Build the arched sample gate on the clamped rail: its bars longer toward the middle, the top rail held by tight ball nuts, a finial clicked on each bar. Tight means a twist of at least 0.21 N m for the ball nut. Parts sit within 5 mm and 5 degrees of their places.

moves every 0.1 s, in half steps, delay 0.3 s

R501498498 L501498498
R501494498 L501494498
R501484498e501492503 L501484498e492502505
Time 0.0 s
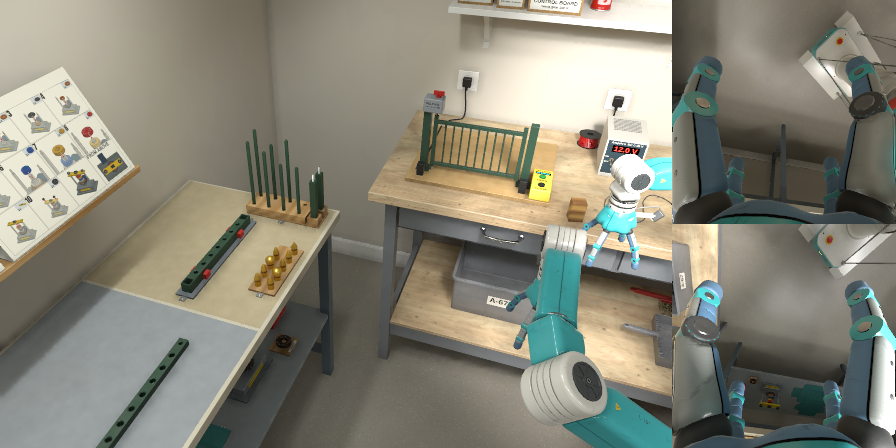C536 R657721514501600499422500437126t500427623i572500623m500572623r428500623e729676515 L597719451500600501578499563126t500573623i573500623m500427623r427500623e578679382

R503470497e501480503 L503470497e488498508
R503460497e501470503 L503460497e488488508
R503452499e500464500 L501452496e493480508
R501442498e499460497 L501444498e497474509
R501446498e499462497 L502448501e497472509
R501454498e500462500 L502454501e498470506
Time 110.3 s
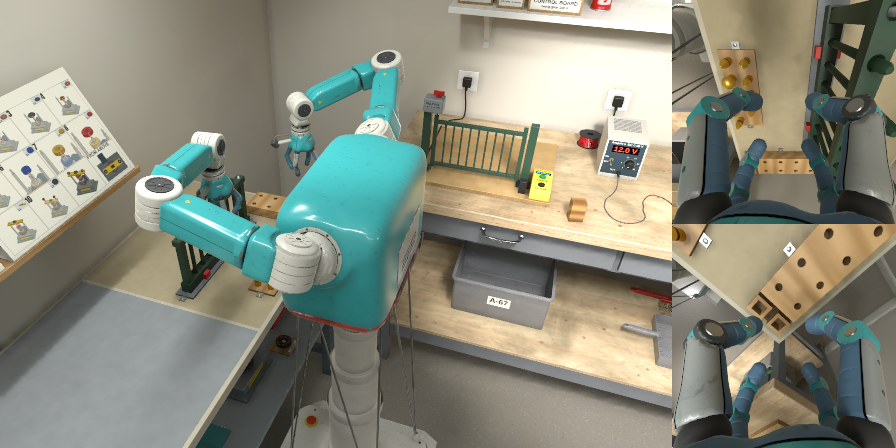C536 R469737642500600500536500593055t500466623i534500623m500534623r465500623e535663664 L418728566502600505409504460055t500534622i534500623m500466623r466500623e403667492

L570580494
L570578496497498501500
L570578494497500503500
L568576495497500503500
L548566497
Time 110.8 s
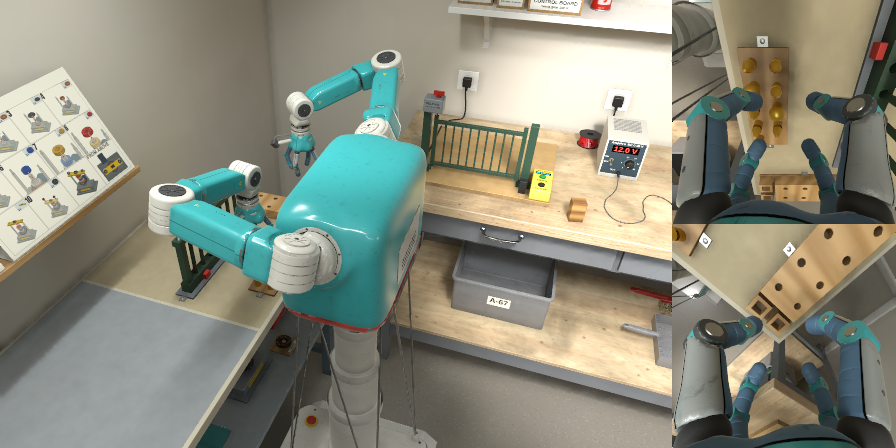C536 R469737643500600500536500593055t500466623i534500623m500534623r465500623e535663664 L438751564501600502409502460056t500535622i534500623m500466623r466500623e406676500

L527554497
L511528500
hold
hold
hold
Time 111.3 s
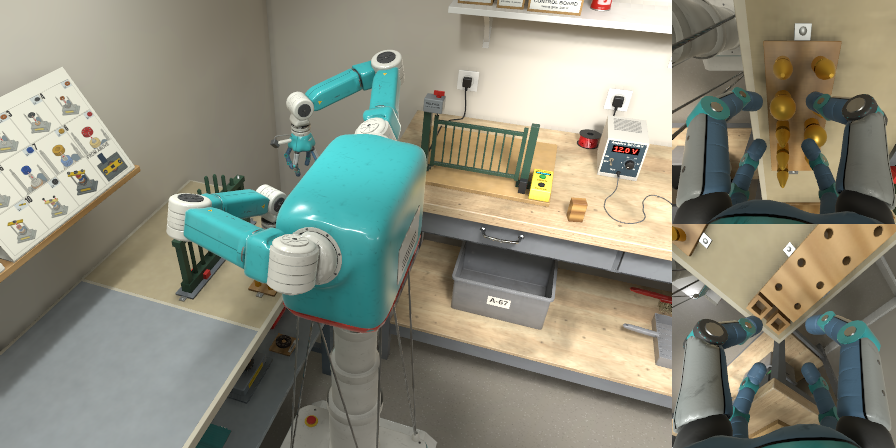C536 R469737643500600500536500593055t500466623i534500623m500534623r465500623e535663664 L450769563500600500409500459056t500535622i534500623m500466623r466500623e412687509

L501506498t500497501i497500501m500503501r504500501
L502516501i496500501m500504501
L502524501t500496500i496500500m500505500r505500500
L502528501t500495500i495500500m500506500r506500500
L503524499t500495500i494500500m500506500r506500500
L503516499t500495500m500505500r506500500
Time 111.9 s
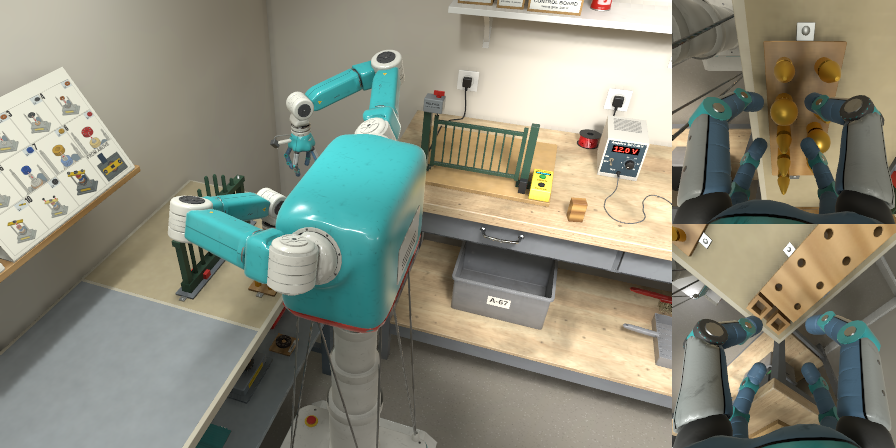C536 R469737643500600500536500593055t500466623i534500623m500534623r465500623e535663664 L451771564500600500409500459052t500533623i532500623m500467623r468500624e413689509

L500506500t500495500i495500500m500506500r506500500
L500500500t500495500i494500500m500506500r506500500
Lt500495500i494500500m500506500r506500500
Lt500495500i494500500m500506500r506500500
Lt500495500i494500500m500506500r506500500
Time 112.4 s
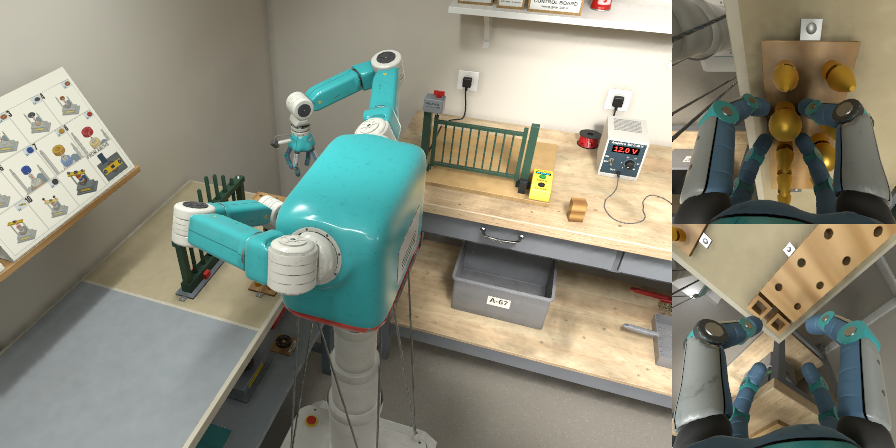C536 R469737643500600500536500593055t500466623i534500623m500534623r465500623e535663664 L451777564500600500409500459037t500526623i525500623m500475623r476500624e414693510

Lt500500499i499500500m500506500r501500500
Lt500495498i492500497m500507497r508500496
L500494500t500487493i480500489m500519489r520500488
L501476498t500479489i470500481m500528481r530500481
L503454499t500478487i468500478m500530479r531500479
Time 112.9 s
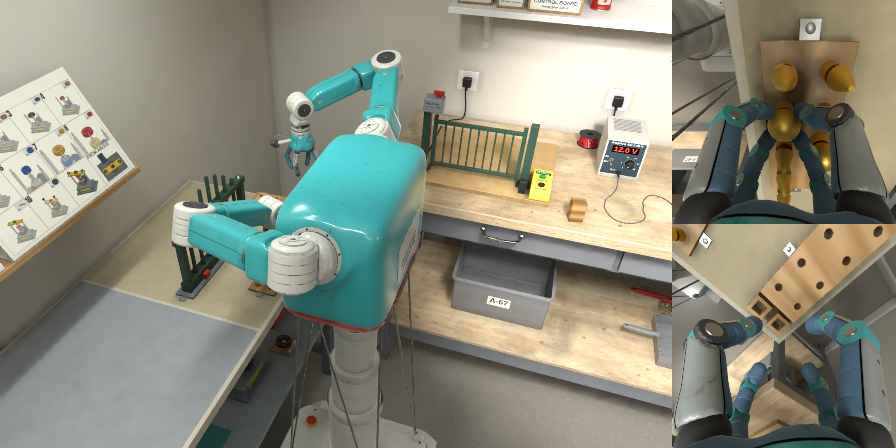C536 R469737643500600500536500593055t500466623i534500623m500534623r465500623e535663664 L451777564500600500409500459026t500521623i520500624m500482624r481500624e413693510

L502440501i469500479m500529480r530500480
R500498496 L498432499t500479488
R493506478500492500500 L482424496498494499500
R486514457500484500500 L462422492498486499500
R476526431500478500500 L441432491500478500500
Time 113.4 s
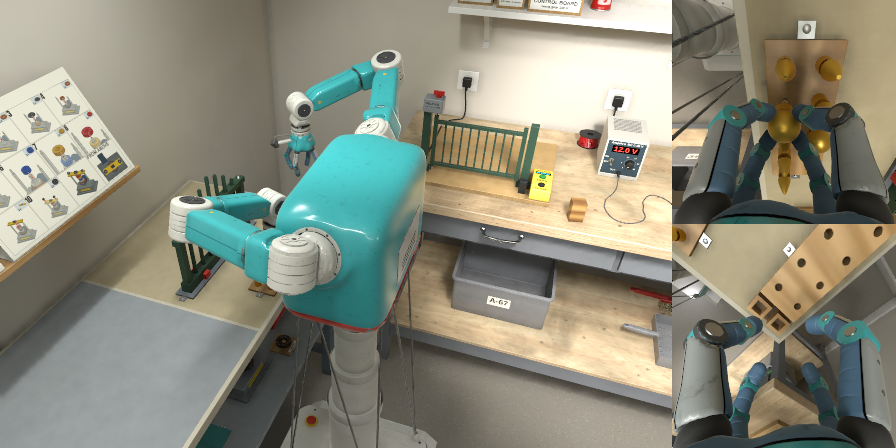C536 R469737643500600500536500593055t500466623i534500623m500534623r465500623e535663664 L451769564500600500409500459022t500519622i519500623m500484623r483500623e412688509

R469534416500472500500 L427444490500472500500
R470538410500468500500 L421452488500470500500
R470538408500468500500 L419450487500470500500
R470538408500470500500e395544491 L419450487500470500500
R470538408500470500500 L421450488500468500500
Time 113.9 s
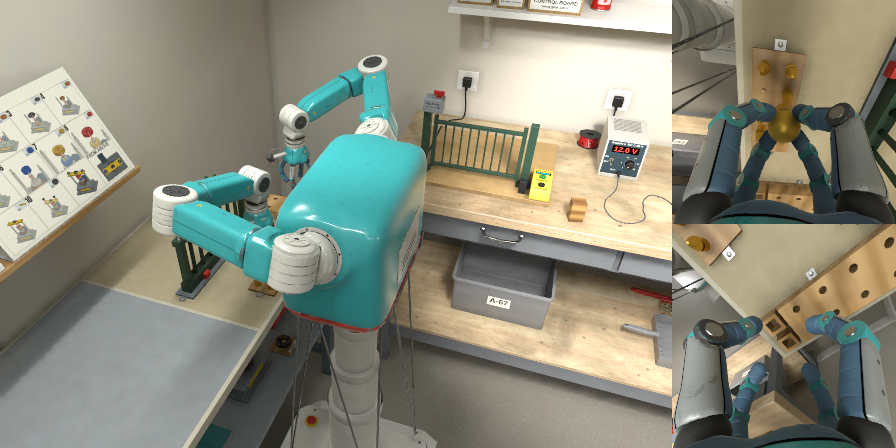C536 R464742629500600500521500598055t500466623i534500623m500534623r465500623e523669666 L439751562500600500416500446022t500519622i519500623m500484623r483500623e406677501

R468536409500470500500 L421450488500468500500
R470536410500468500500 L421450488500470500500
R470536410499468502500 L421452488499470502500
R470538408499468502500 L421450488499468502500
R471536412500470500500e414540438 L421450488500468500500
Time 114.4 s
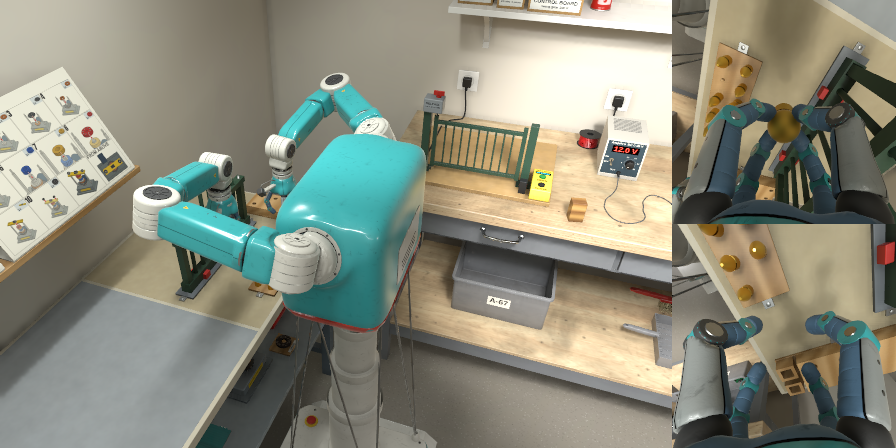C536 R455753604501600500491500600055t500466623i534500623m500534623r465500623e494682662 L416738559501600500435500424022t500519622i519500623m500484623r483500623e401671490

R474534420500474500500e427532439 L424452487500470500500
R483536442499482502500 L436458489500474500500
R492536469499490502500 L452466493500480500500
R499522491 L475480497
R501506498 L494490498499498502500i469501479m501529480r530501480
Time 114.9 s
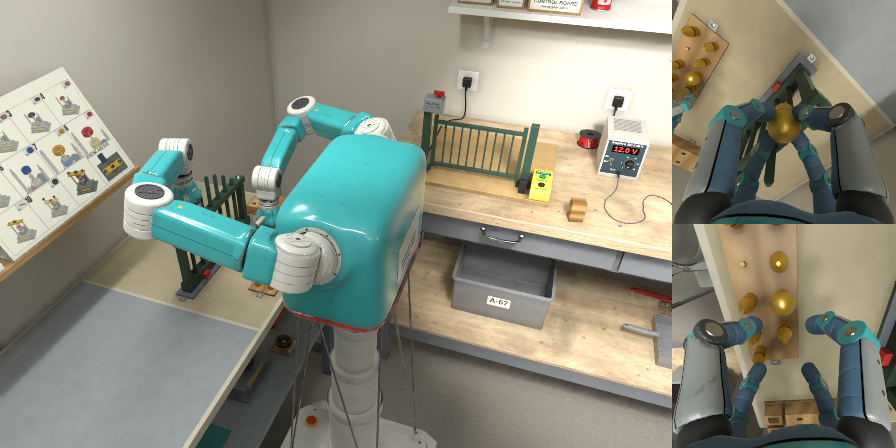C536 R447764581500600500464500593055t500466623i534500623m500534623r465500623e471694647 L394726555500600500460500408022t500519622i519500623m500484623r483500623e400665484

R501498498500500500500 L503496499i469501479m501529480r530501480
Li469501479m501529480r530501481
Li469501479m501529480r530501481
Li469501479m501529480r529501481
Li469501479m501529480r529501481
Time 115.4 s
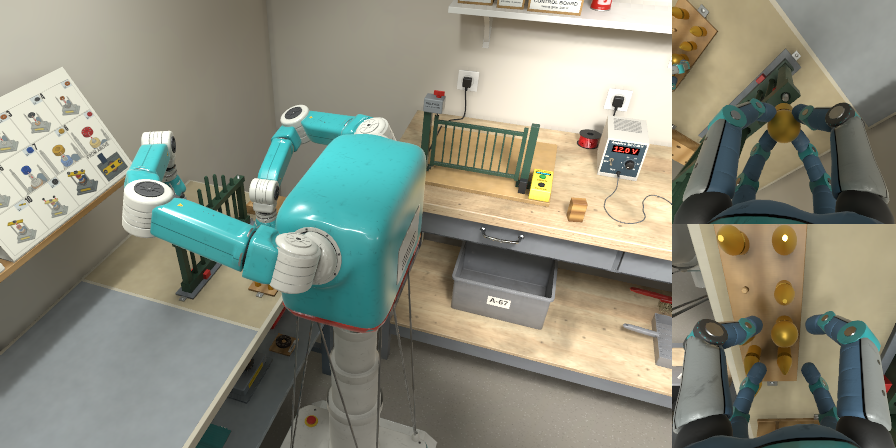C536 R446769577500600500460500591055t500466623i534500623m500534623r465500623e468698643 L387721554500600499469500405022t500519622i519500623m500484623r483500623e400664483

L502500501i469501479m501529480r529502481
Li469502479m501529480r529502481
L503498499i469502479m501529480r529502481
Li469502479m501529480r529502481
Li469502479m501529480r529502481
R502502501t500505500i494500500m500495500r505500500 Li469502479m501529480r529502481
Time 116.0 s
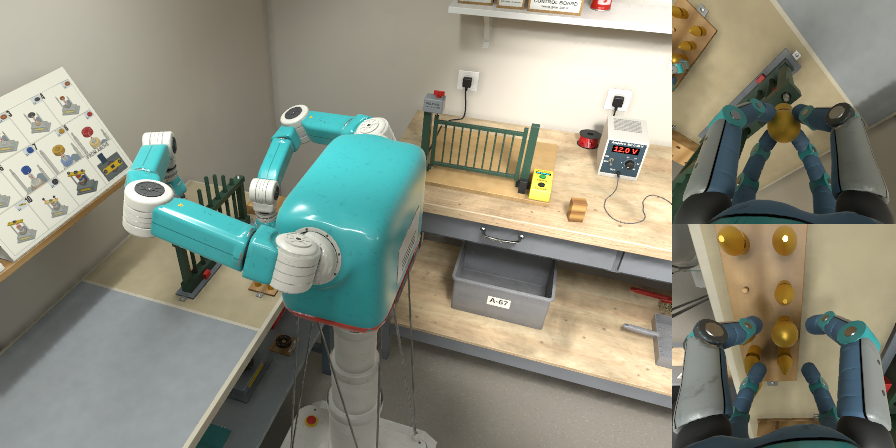C536 R446769577500600500460500591055t500466623i534500623m500534623r465500623e468698643 L387722554500600499468499405022t500519622i519500623m500484623r483500623e400664484

R501510503 Li469502479m501529480r529502481
R499520502t500505500m500495500r505500500 Li469502479m501529480r529502481
R498526499t500505500i494500500m500495500r505500500 Li469502479m501529480r529502481
R501526498t500505500i494500500m500495500r505500500 Li469502479m501529480r529502481
R503520499t500505500i494500500m500495500r505500500 Li469502479m501529480r529502481
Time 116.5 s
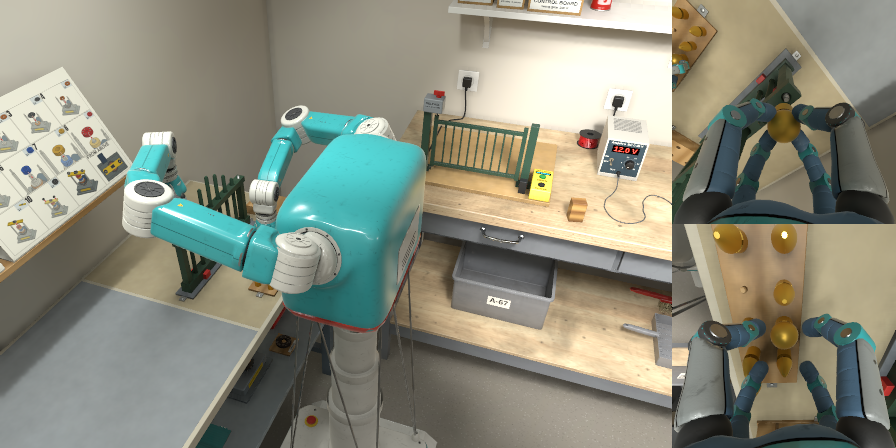C536 R446771577500600500460500592047t500470623i530500623m500531623r469500623e468699643 L387722554500600499468499405022t500519622i519500623m500484623r483500623e400664484

R502510501t500505500i494500500m500495500r505500500 Li469502479m501529480r529502481
Rt500505500i494500500m500495500r505500500 Li469502479m501529480r529502481
Rt500505500i494500500m500495500r505500500 Li469502479m501529480r529502481
Rt500505500i494500500m500495500r505500500 Li469502479m501529480r529502481
Rt500503500m500495500r505500500 Li469502479m501529480r529502481
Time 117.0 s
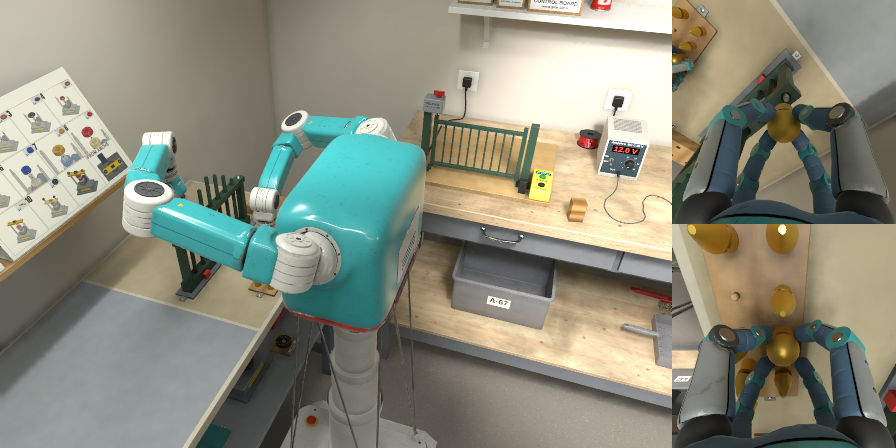C536 R445777577500600500460500591033t500477623i522500624m500524623r476500623e468702643 L387722554500600499468499405022t500519622i519500623m500484623r483500623e400664484

Rt500500499i499500499m500495500r501500500 Li469502479m501529480r529502481
R503486499t500506498i491500496m500493497r508500497 Li469502479m501529480r529502481
R503466499t500515493i478500488m500482490r520500489 Li469502479m501529480r529502481
R501444498t500522488i469500480m500472482r530500481 Li469502479m501529480r529503481
R500434500t500523486i468500478m500471480r531500479 Li469503479m501529480r529503481
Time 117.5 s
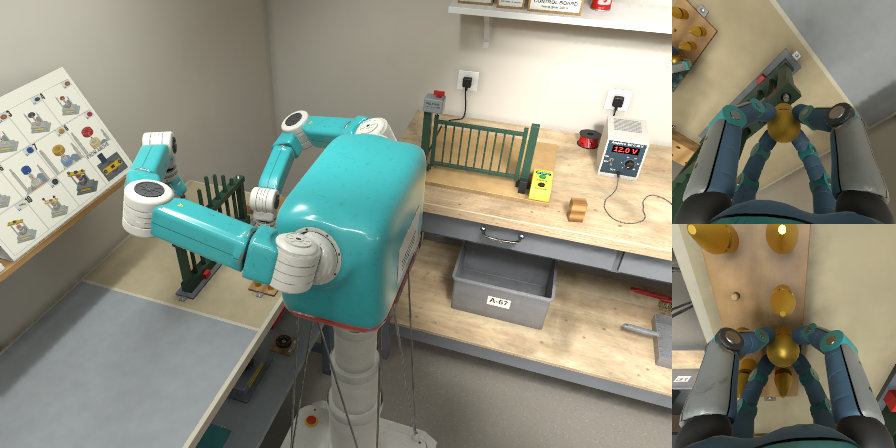C536 R445776577500600500460500592026t500480623i519500624m500519624r479500624e468702643 L387722554500600499468499405022t500519622i519500623m500484623r483500623e400664484

R501428509500496500500r530500480 Li469503479m501529480r529503481
R501422526500488500500t500522487m500472482r530500481 Li469503479m501529480r529503481
R499426544500478500500 Li469503479m501529480r529503481
R499438561500470500500 Li469503479m502529480r529503481
R498448570500466500500 Li469503479m502529480r529503481
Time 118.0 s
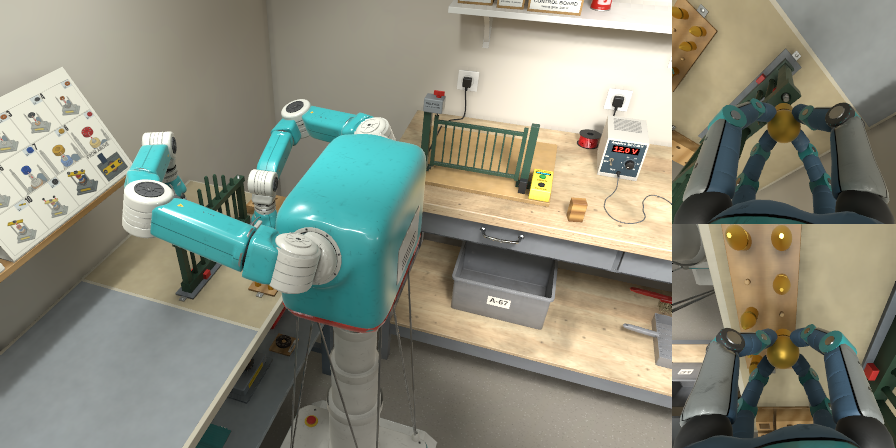C536 R445761578500600500457500590022t500482623i517500623m500517622r481500622e468694645 L387722554500600499468500405022t500519622i519500623m500484623r483500623e400664484

R497452571501464498500 Li469503479m502529480r529503481
R495452571503462499500 Li469503479m502529480r529503481
R495452571502462501500 Li469503478m502529480r529503481
R497452571500464500500 Li468503478m502529480r529503481
R497452571500464500500 Li469503479m502529480r529503482
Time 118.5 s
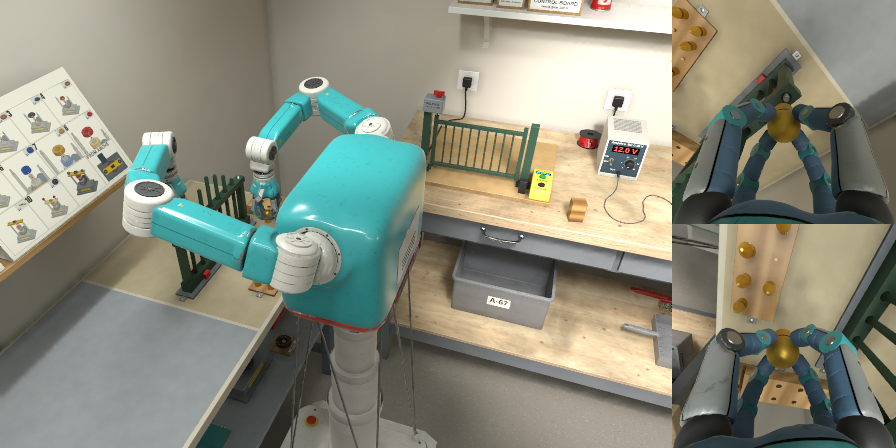C536 R444746596500600500433500574022t500482623i517500623m500517622r481500622e481680655 L387722554500600499468499405022t500519622i519500623m500484623r483500623e400664484

R497452571502462501500 Li469503479m502529480r529503481
R497452571502462501500 Li469503479m502529480r529503481
R493452570500462500500 Li469503479m502529480r529503481
R489452569501462498500e532476506 Li469503479m502529480r529503482
R478454564503462499500 Li469503479m502529480r529503482
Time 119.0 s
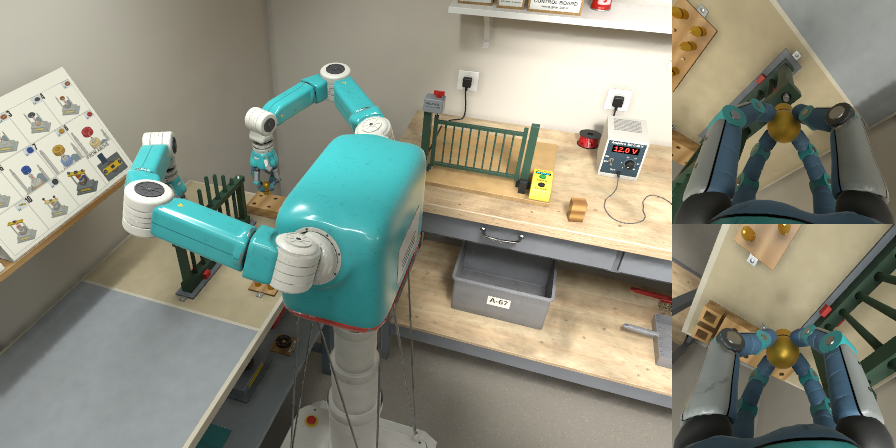C536 R442734615500600500412500547022t500482623i517500623m500517622r481500622e496672662 L387722554500600499468500405022t500519622i519500623m500484623r483500623e400664484

R458458555502462501500 Li469503479m502529480r529503482
R440468535500464500500 Li469503479m502529481r529503482
R426482515500462500500 Li469503479m502529481r529503482
R426494498502466501500 Li469503479m502529481r529503482
R436498489502472501500 Li469503479m502529481r529503482
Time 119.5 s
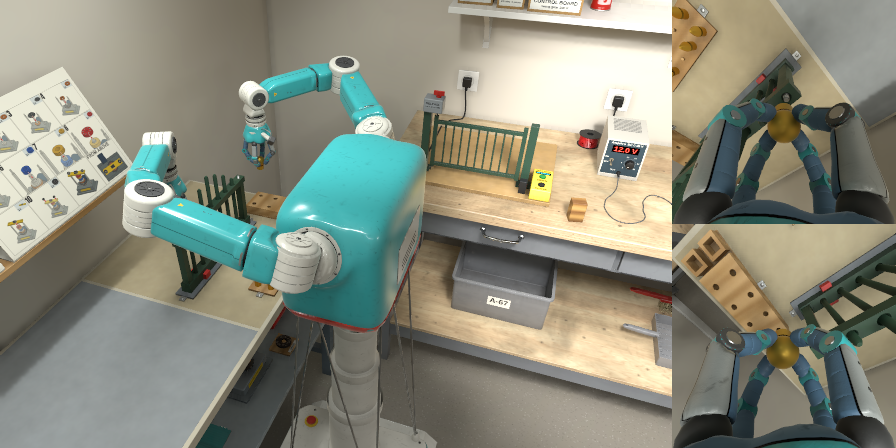C536 R435722632500600500401500514022t500482623i517500623m500517622r481500622e502667663 L387722554500600499468499405022t500519622i519500623m500484623r483500623e400664484

R457498490502480501500 Li468503479m502529481r529503482
R483498494 Li468503479m502529481r529503482
R499498497500498500500i469499479r530499481 Li468503479m502529481r529503482
Ri469499479r530499481 Li468503479m502528481r529503482
Ri469499479r530499481 Lt500478488i468503479m502528481r529503482
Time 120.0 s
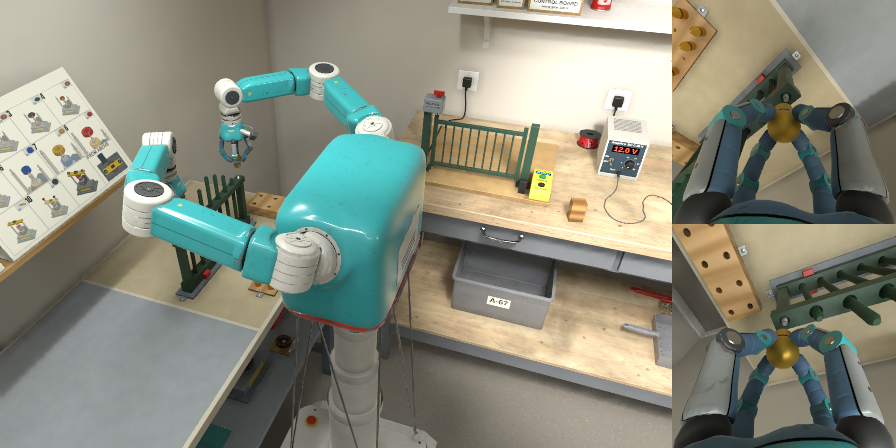C536 R418722632500600500401500489022t500482623i517500623m500517622r481500622e487670658 L387722554500600499468500405022t500519622i519500623m500484623r483500623e400664484

R503504499500496500500i469499479r530499481 L501504498500494500500i468503479m502528481r529503482
R504518500500492500500i469499479r530499481 L501518498500486500500i468503479m502528481r529504482
R505530498499490502500i469499479r530499481 L499528497500482500500i468503479m502529481r529504482
R503530497501490503500i469498479r530498481 L498528499502484501500i468503478m502528480r529504481
R503526499502492501500i469498479r530498481 L500524500502488501500i468503478m502528480r529504481
R503518499i469498479r530498481 L501516498i468503479m502528481r529504482
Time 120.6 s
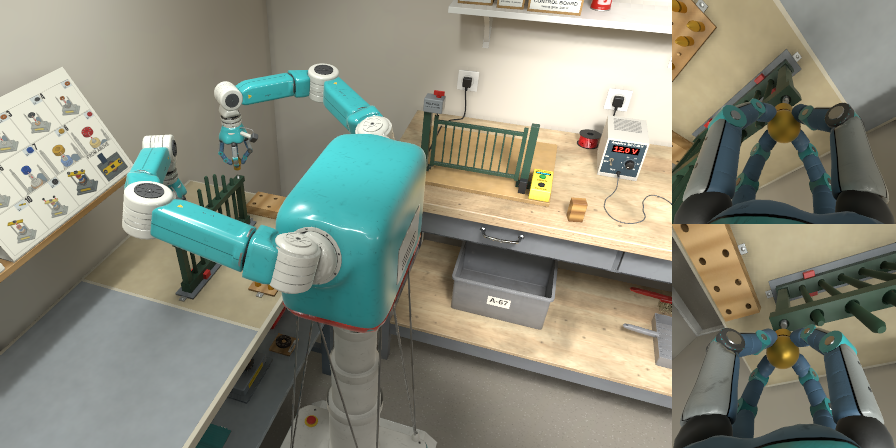C536 R419725632500600500401500485022t500482623i517500623m500517622r481500622e486671658 L387725554500600499475499403022t500519622i519500623m500484623r483500623e400665484

R503508499i469498479r529498481 L501508498i469503479m502528481r529504482
Ri469498479r529498481 Li468503479m502528481r529504482
Ri469498479r530498481 L503498499i468503479m502528481r529504482
Ri469498480r530498481 Li468504479m502528481r529504482
Ri469498480r530498481 Li468504479m502528481r529504482
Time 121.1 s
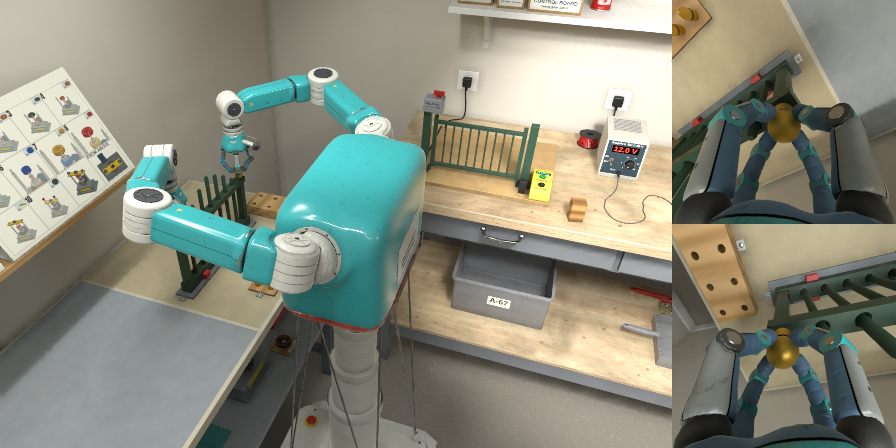C536 R419731632500600500402500480022t500482623i517500623m500518622r481500623e486674658 L387730554500600500482500402022t500519622i519500623m500484622r483500623e399668483

R500498500500522500500i469498480r530498481 L502496501500522500500i468504479m502529481r529504482
R501500498499560502500i469498480r530498481 L502498501500560500500t500479488i468504479m502529481r529504482
R501500498499586502500i470498480r530498481 L502498501502586501500i468504479m502529481r529504482
R500502500499594502500i470498480r530498481 L502500501503596499500i468504478m502529480r529504481
R500500500500594500500i470498480r530498481 L500500500501596498500t500478487i468504478m502529480r529504481
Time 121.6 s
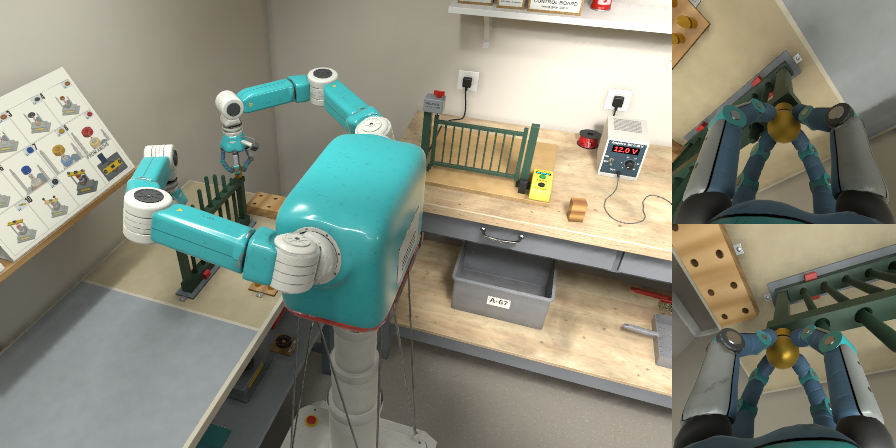C536 R419731631500600500400500492022t500482623i517500623m500518622r481500623e486674658 L387730554500600499470500405022t500519622i518500623m500483623r483500623e399668484

R500500500500596500500i470498480r530498481 L500500500500596500500i469504478m502529480r529504481
R500500500500596500500i470498480r530498481 L500500500500596500500t500479488i469504479m502529480r529504482
R500500500499596502500i470498480r530498481 L502500501501596498500i469504479m502529480r529504481
R500500500499596502500i470498480r530498481 L502500501501596498500i469504479m502529480r529504481
R499500502500596500500i470498480r530498481 L502500501501598498500i469504480m502529481r529504482
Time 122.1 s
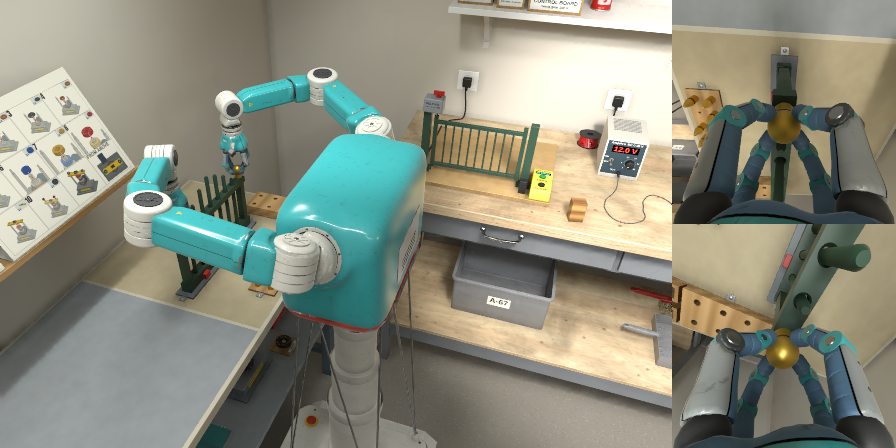C536 R418731631500600500430500571022t500482623i517500623m500518622r481500623e486674658 L387730554500600499407499463022t500519622i518500622m500483623r483500623e399670484

R499500502500598500500i470498480r530498481 L504500501501598498500i469504480m502529481r529504482
R499500502500598500500i470498480r530498481 L504500501501596498500i469504480m502529481r529504482
R501500503500596500500t500522487i470498480r530498481 L504498501501596498500i469504480m502529481r529504482
R502500501500596500500i470498480r530498481 L504498501501598498500i469504480m502529480r529504482
R502498501500596500500i470498480r530498481 L504500501501598498500i469504480m502529480r529504482
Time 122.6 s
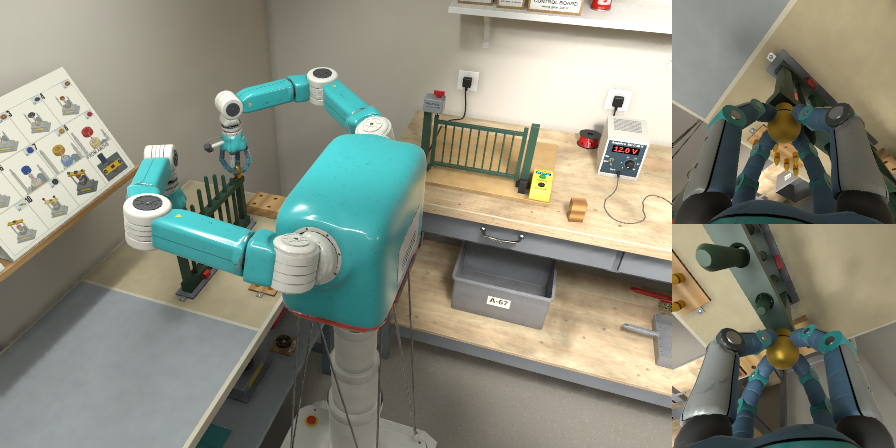C536 R418731632500600500512500599022t500482623i517500623m500518622r481500623e486674658 L387731554500600500413500549022t500519622i518500622m500483623r483500623e399672484

R502500501500596500500i470498480r530498481 L504500500501596498500i469504479m502529480r529504481
R502500501500596500500i470498480r530498481 L504498500501596498500i469504479m502529480r529504481
R502498501499596502500i470498480r530498481 L504500500501596498500i469504480m502529480r529504482
R502498501499596502500i470498480r530498481 L502500501501598498500i469504480m502529480r529504482
R502500501498596499500i470498480r530497481 L502500501500598500500i469504480m502529481r529504482
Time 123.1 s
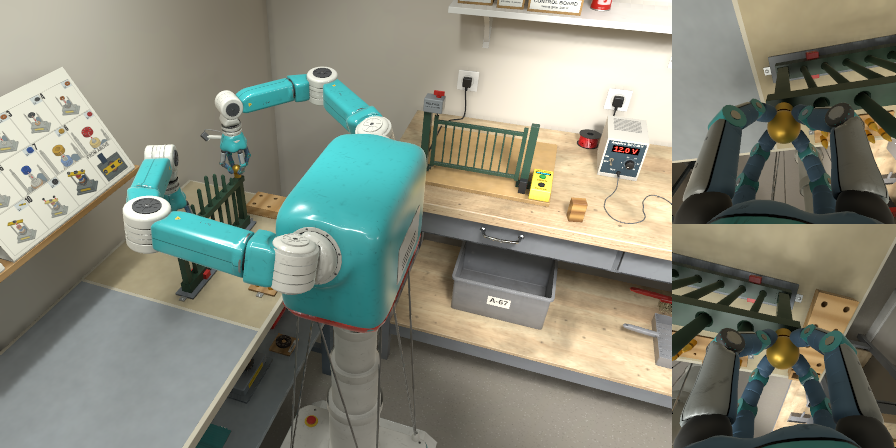C536 R418731632500600500585500553022t500482623i517500623m500518622r481500623e486673658 L387731554500600500484500599022t500519622i518500622m500483623r483500623e398674483

R502498501498596499500i470497480r530497481 L503500499500596500500i469504479m502529480r529504481
R503498499500596500500i470497480r530497481 L503498499501596498500i469504480m502529480r529504482
R504500500499596502500i470497480r530497481 L503498499501596498500i469504480m502529480r529504482
R504500500497596501500i470497480r530497481 L503500499500596500500i469504480m502529480r529504482
R504500500498598499500i470497480r530497481 L503500499500598500500i469504480m502529480r529504482
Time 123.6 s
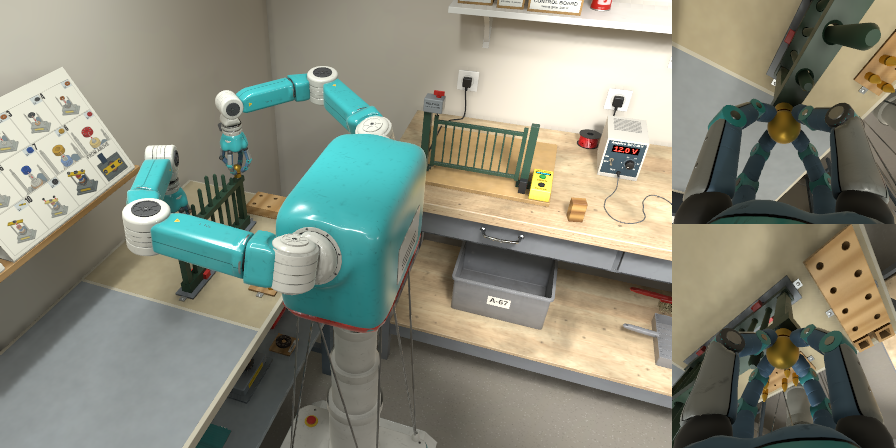C536 R418731633500600501591500459022t500482623i517500623m500518622r481500623e486673658 L387731554500600501574500568022t500519622i518500622m500483623r483500623e398675483

R503500499498596499500i470497480r530497481 L503500499500596500500i469504480m502529480r529504482
R503498499499596502500i470497480r530497481 L501500498500596500500i469504480m502529480r529504482
R503500499499596502500i470497480r530497481 L501500498500596500500i469504480m502529480r529504482
R503500499497596501500i470497480r530497481 L501498498500596500500i469504480m502529480r529504482
R503498497497596501500i470497480r530497480 L501498498500596500500i469504480m502529480r529504482
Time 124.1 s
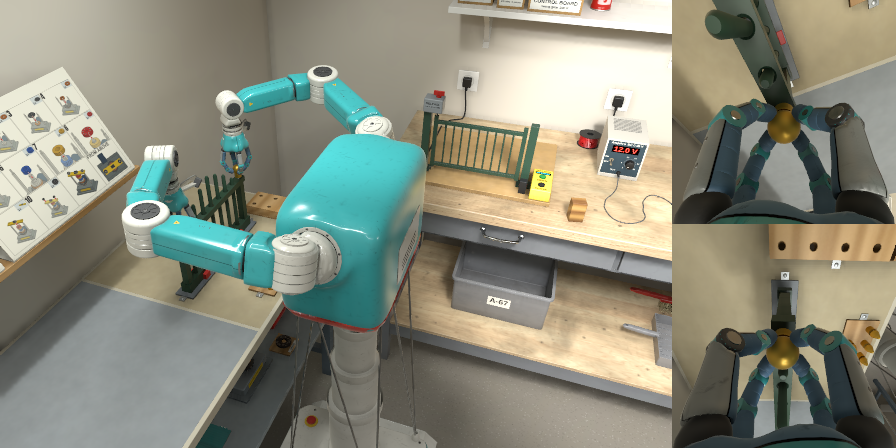C536 R419731632500600500534500406022t500482623i517500623m500518622r481500623e486672658 L387731554500600501600500494022t500519622i518500622m500483623r483500623e398676483

R503498499497596501500i470497480r530497480 L500500500500596500500i469504480m502529480r529504482
R501500498499596502500i470497480r530497480 L500498500500596500500i469504480m502529480r529504482
R501500498500580500500i470497480r530497481 L501498498500582500500i469504480m502529480r529504482
R501500498500544500500i470497480r530497480 L501498498500546500500i469504480m502529480r529504482
R501500498499514502500i470497480r530497480 Li469504480m502529480r529504482
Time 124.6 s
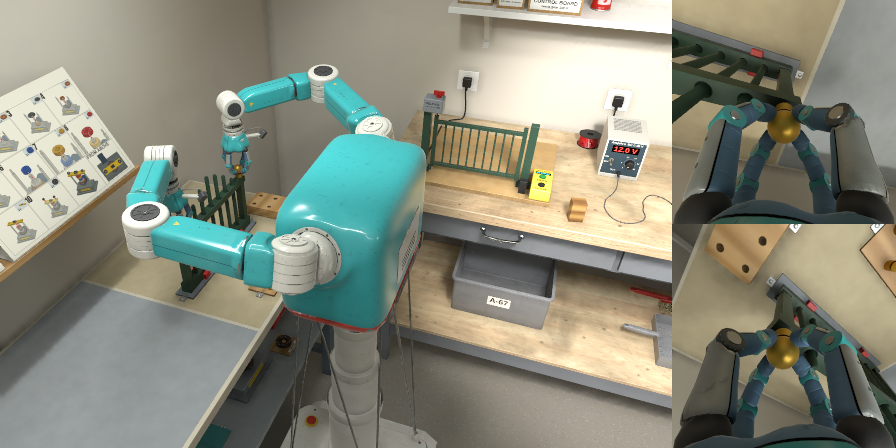C536 R419731632500600500448500414022t500482623i517500623m500518622r481500623e487672658 L387731554500600500558500419022t500519622i518500623m500483623r483500623e398677483

Ri470497480r530497480 Li469504480m502529480r529504482
Rt500522486i470497480r530497480 Li469504480m502529480r529504482
Ri470497480r530497480 Li469504480m502529480r529504482
R502496501500500500500i470497480r530497480 Li469504480m502529480r529504482
Ri470497480r530497480 Li469504480m502529480r529504482
R501498498t500522487i470497480r530497480 Li469504480m502529480r529504482
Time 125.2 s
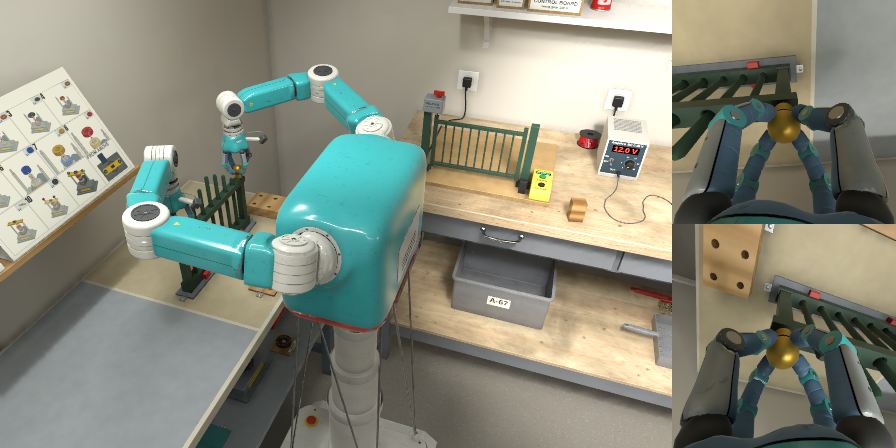C536 R419731632500600500426500433022t500482622i517500623m500518622r481500623e486671658 L387731554500600499533499405022t500519622i518500623m500483623r483500623e398677483

Ri470497480r530497480 Li469504480m502529480r529504482
Rt500516492i478498488m500479489r522498488 Lt500485492i477502487m502521487r521502488
R502498501500496500500t500505498i493499497m500493497r507499497 L502498501502498501500t500495498i493501497m501507497r507501497
R502500501500482500500t500499500i501500500m500501500r499500500 L502498501502484501500t500501500i501500500m500499500r499500500
R500500500500444500500t500498500i502500500m500502500r498500500 L500500500500446500500t500502500i502500500m500498500r498500500
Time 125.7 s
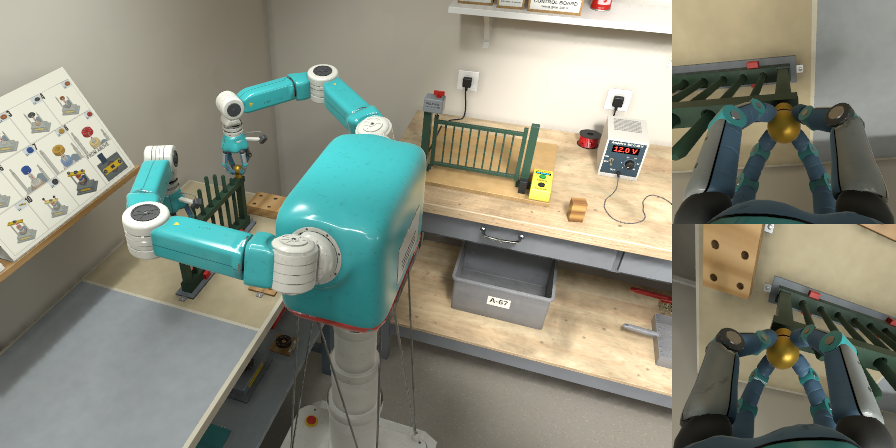C536 R419731632500600500426500433022t500482622i517500623m500518622r481500623e486671658 L387731554500600499533499405022t500519622i518500623m500483623r483500623e398677483

R500500500502408501500t500497500i503500500m500503500r497500500 L500500500499410502500t500503500i503500500m500497500r497500500
R502498501502394501500t500496500i504500500m500503500r497500500 L502498501499394502500t500503500i503500500m500497500r497500500
R504496500500392500500i503500500 L503494499499392502500
R503496499500390500500i504500500m500502500 L503494499500390500500t500500499
R501496498502390501500m500502500 L503496499500390500500t500500501i501500500m500497500r497500500
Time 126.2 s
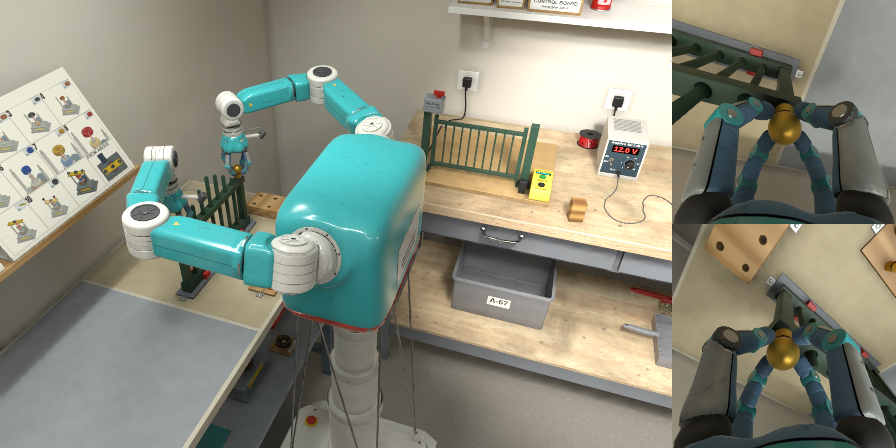C536 R419731632500600500466500406029t500479623i520500623m500521623r478500623e486672658 L387731554500600500572500431028t500522623i522500623m500480623r479500623e398677483

R501496498502390501500t500499500r499500500 L503498499499390502500t500501501i501500500m500497500
R503496499500390500500 L503496499499390502500
R503496499501390498500 L502496501499390502500t500501500
R502496501503390499500e500500500 L502498501499390502500
R500496500502390501500 L503498499500390500500
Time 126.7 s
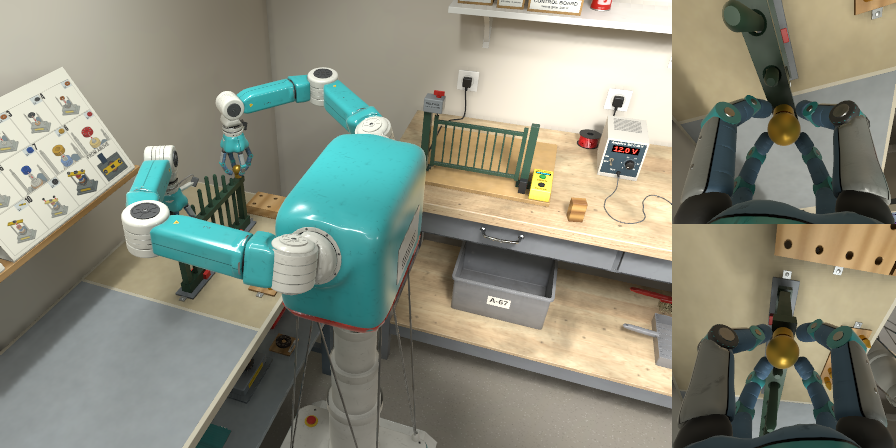C536 R419731632500600500562500421034t500476623i524500623m500524623r476500623e486674658 L387731554500600500597500525034t500524623i524500623m500476623r476500623e398676483

R503496499500390500500 L503496499500390500500
R503498499500390500500 L503496499499390502500
R502496501500390500500 L502496501499390502500
R502496501502390501500 L502496501500392500500
R501496498502392501500 L502496501500392500500
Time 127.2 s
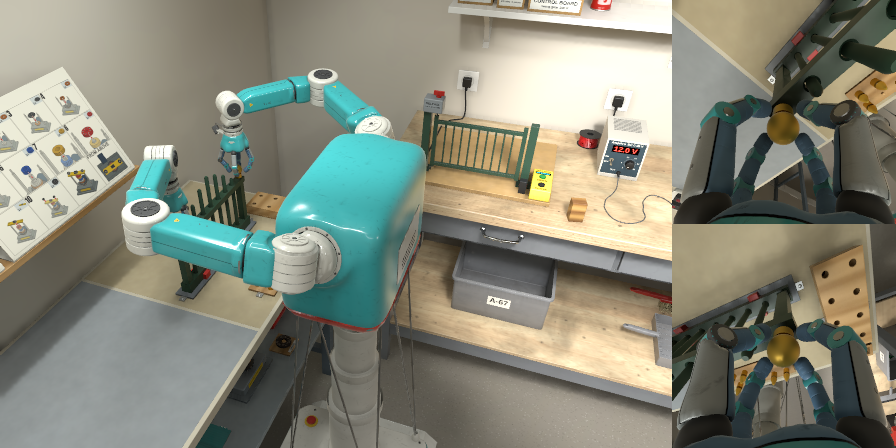C536 R419731632500600500597500522035t500476623i524500623m500524623r475500623e486675658 L387731554500600500519500598035t500525623i524500623m500476623r475500624e398674483

R501496498503390499500e500500500 L501496498499390502500
R503496499501390498500 L503496499499390502500
R503498499500390500500 L503498499499390502500
R503498499500390500500 L503498499500390500500
R500496500502390501500 L502496501500390500500
